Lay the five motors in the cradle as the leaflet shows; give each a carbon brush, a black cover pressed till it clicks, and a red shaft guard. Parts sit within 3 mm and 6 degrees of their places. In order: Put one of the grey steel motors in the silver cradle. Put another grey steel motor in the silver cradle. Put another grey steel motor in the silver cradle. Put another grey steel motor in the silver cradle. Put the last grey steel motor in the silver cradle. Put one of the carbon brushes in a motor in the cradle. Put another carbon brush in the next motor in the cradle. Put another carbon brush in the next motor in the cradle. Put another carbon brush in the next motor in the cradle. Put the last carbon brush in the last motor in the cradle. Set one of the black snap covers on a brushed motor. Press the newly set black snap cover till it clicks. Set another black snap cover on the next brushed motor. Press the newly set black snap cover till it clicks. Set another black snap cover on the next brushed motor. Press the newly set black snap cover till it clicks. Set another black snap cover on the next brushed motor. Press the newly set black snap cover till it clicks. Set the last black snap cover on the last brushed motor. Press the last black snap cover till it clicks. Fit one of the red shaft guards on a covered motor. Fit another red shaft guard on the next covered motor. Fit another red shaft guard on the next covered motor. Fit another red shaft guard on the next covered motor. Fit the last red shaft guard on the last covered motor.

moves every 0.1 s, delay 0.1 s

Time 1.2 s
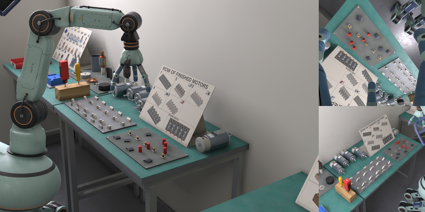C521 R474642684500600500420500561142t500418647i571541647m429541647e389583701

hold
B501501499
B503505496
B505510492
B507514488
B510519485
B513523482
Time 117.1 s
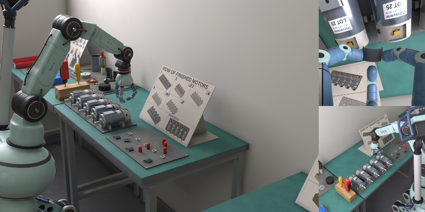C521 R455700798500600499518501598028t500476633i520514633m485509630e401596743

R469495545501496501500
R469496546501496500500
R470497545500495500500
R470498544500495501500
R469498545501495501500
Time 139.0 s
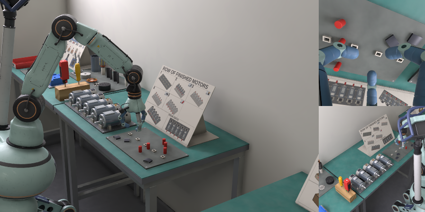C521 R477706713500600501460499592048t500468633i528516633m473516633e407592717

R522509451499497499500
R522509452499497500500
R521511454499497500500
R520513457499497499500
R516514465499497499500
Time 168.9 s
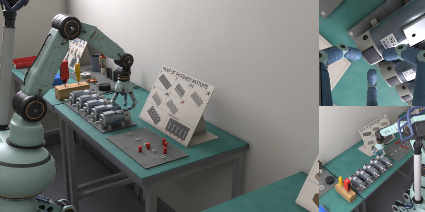C521 R459706781500600500414500551035t500475633i522513633m478513633e402594737

R500502501t500504497i494497496m506496496
Rt500500499i496498499m504498499
R500502500t500501500
Ri499499502m501499502
R500502500t500502499i496498498m503498498
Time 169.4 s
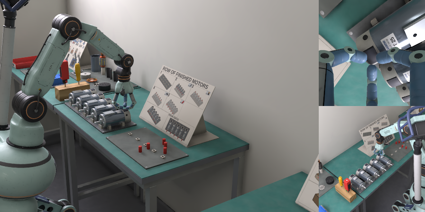C521 R459707781500600500414500551017t500483632i514508632m486508632e402594738

R500502500t500509495i487493491m512492491
R500503500t500503499i496498498m504498498
R500504500t500506498i493496496m507496496
R500507500t500496503i507504505m494504505
R500508500t500496503
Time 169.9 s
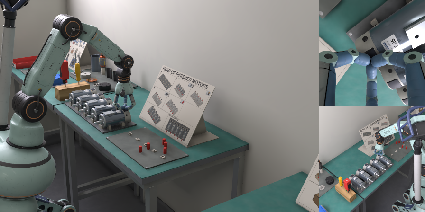C521 R459708781500600500414500551001t500489629i507504628m493504628e403595738

R499510500i507504505
R499512500t500494506i508505506
R499512500t500493506i509506507m494504505
R499513500t500492507i511507508m493504506
Rt500491508i512507509m492505507
Rt500490509i513508510m491505508
Rt500489509i514509510m490506508
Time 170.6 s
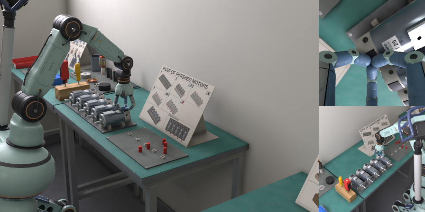C521 R459709781501600501414500551005t500489628i508504628m491505628e403595738

Rt500488510i516510511m489507509
R500512500t500480510i522514511m483511509
R500506500t500467508i534521508m471517507
R499499499t500464507i536522507m469518506
R499495499t500475502i533519504m474515501
R499491499t500503497i524514502m499500498
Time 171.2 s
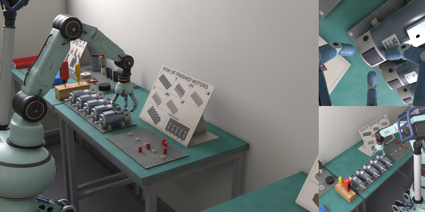C521 R459707781500600500414500551074t500454637i538523635m462522636e402594738

R499484500t500513496i512506500m509494497
R500477500t500514497i488492499m513492498
R500476500t500507499i480488499
R500480500i481489498
R500488500t500502499i489494498
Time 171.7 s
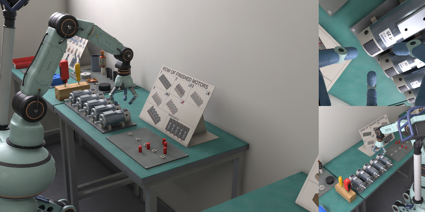C521 R459696781500600500414500551052t500468634i533519634m472516633e398591735

hold
Rt500501500
Rt500500501
Rt500499502
Rt500494505i504502505m495503505
